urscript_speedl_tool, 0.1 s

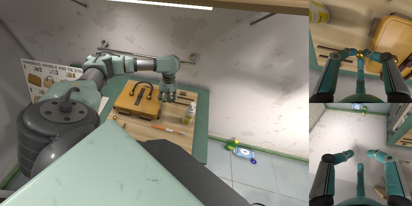R 526 270 61, 31 79 53, -76 -13 63, 38, tips 0 -27 147, 23 13 146, -23 13 146. L 67 595 473, 0 100 0, -87 0 -49, 18, tips 0 16 146, 15 -9 147, -15 -8 147. Base. Head 42 53. Camera 695, 0 80 60, 100 0 0

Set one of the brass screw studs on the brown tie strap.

speedl(in_tool([0.000, 0.000, 0.000, 0.00, 0.00, 0.00]), a=5) # right
rq_move(187) # right
set_thumb([0.000, 0.000, 0.000]) # right
set_index([0.000, 0.000, 0.000]) # right
set_middle([0.000, 0.000, 0.000]) # right
speedl(in_tool([-0.160, 0.005, -0.043, -0.02, -0.09, -1.93]), a=5) # left
rq_move(250) # left
set_thumb([0.000, 0.000, 0.000]) # left
set_index([0.000, 0.000, 0.000]) # left
set_middle([0.000, 0.000, 0.000]) # left
set_base([0.000, 0.000, 0.00])
set_head([0.00, 0.00])
